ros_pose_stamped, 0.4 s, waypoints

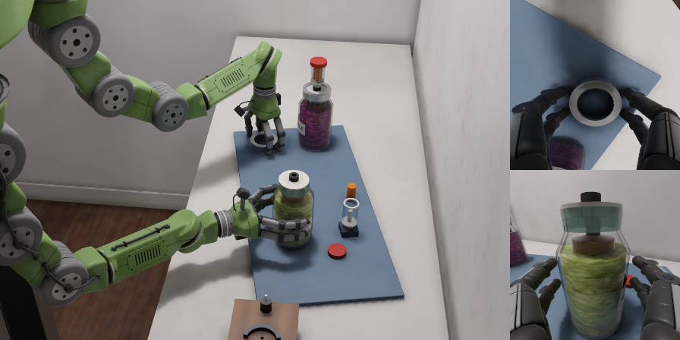R 552 191 97, 89 46 -6, 46 -89 0, 110, tips 18 -63 147, 18 63 147, -18 63 147, -18 -63 147. L 448 557 28, 0 0 -100, -61 79 0, 79, tips 18 48 147, 18 -48 147, -18 -48 147, -18 48 147. Base. Camera 615 -1009 1143, -10 78 -61, 99 12 0
right_pose: {position: {x: 0.5515, y: 0.1912, z: 0.0972}, orientation: {x: -0.709, y: -0.174, z: -0.664, w: 0.162}}
right_gripper: {position: 0.1103}
right_thumb: {thumb_x: 0.0184, thumb_y: -0.0632, thumb_z: 0.1465}
right_index: {index_x: 0.0184, index_y: 0.0631, index_z: 0.1468}
right_middle: {middle_x: -0.0184, middle_y: 0.0631, middle_z: 0.1468}
right_ring: {ring_x: -0.0184, ring_y: -0.0631, ring_z: 0.1469}
left_pose: {position: {x: 0.4481, y: 0.5575, z: 0.0277}, orientation: {x: 0.323, y: -0.946, z: 0.000, w: 0.001}}
left_gripper: {position: 0.0793}
left_thumb: {thumb_x: 0.0184, thumb_y: 0.0478, thumb_z: 0.1467}
left_index: {index_x: 0.0184, index_y: -0.0475, index_z: 0.1467}
left_middle: {middle_x: -0.0184, middle_y: -0.0475, middle_z: 0.1467}
left_ring: {ring_x: -0.0184, ring_y: 0.0478, ring_z: 0.1468}
base: {forward: 0.0000, left: 0.0000, turn_left: 0.000}

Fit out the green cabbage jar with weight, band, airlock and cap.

right_pose: {position: {x: 0.5515, y: 0.1912, z: 0.0972}, orientation: {x: -0.712, y: -0.176, z: -0.661, w: 0.160}}
right_gripper: {position: 0.0984}
right_thumb: {thumb_x: 0.0184, thumb_y: -0.0573, thumb_z: 0.1465}
right_index: {index_x: 0.0184, index_y: 0.0566, index_z: 0.1468}
right_middle: {middle_x: -0.0184, middle_y: 0.0566, middle_z: 0.1468}
right_ring: {ring_x: -0.0184, ring_y: -0.0566, ring_z: 0.1468}
left_pose: {position: {x: 0.4484, y: 0.5579, z: 0.0274}, orientation: {x: 0.323, y: -0.946, z: 0.000, w: 0.001}}
left_gripper: {position: 0.0651}
left_thumb: {thumb_x: 0.0184, thumb_y: 0.0404, thumb_z: 0.1467}
left_index: {index_x: 0.0184, index_y: -0.0396, index_z: 0.1467}
left_middle: {middle_x: -0.0184, middle_y: -0.0395, middle_z: 0.1467}
left_ring: {ring_x: -0.0184, ring_y: 0.0406, ring_z: 0.1468}
base: {forward: 0.0000, left: -0.0003, turn_left: 0.000}
